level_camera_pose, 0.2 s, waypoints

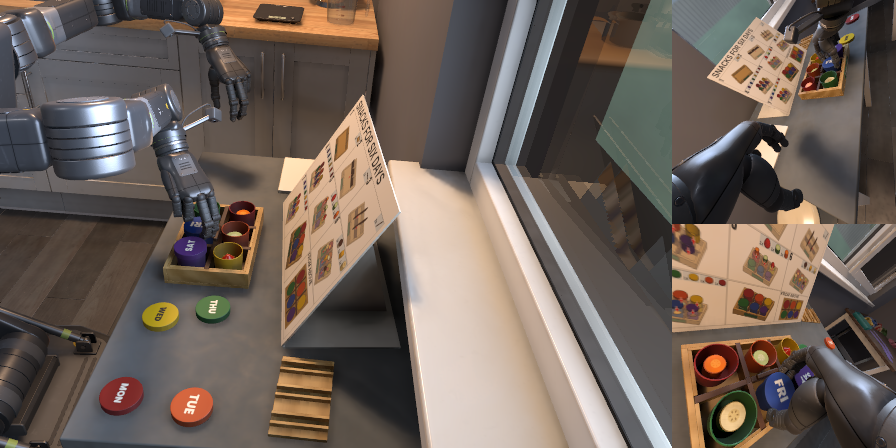R -209 581 818, 0 100 -2, 63 -2 -77, 51, tips 15 13 124, 23 79 126, 6 79 125, -10 43 56, -22 42 51. L -214 499 1168, 0 100 0, -68 1 73, 64, tips 15 -7 124, 24 -86 125, 6 -86 125, -10 -40 66, -21 -39 59. Base. Camera 641, 5 56 82, 100 -8 0
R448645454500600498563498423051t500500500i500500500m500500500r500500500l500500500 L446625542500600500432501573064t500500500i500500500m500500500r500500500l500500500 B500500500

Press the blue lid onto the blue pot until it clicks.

R448643454500600498563498422063t500493500i500507500m500508500r500499501l501499500 L446625542500600500430501572064r500499499l500500499
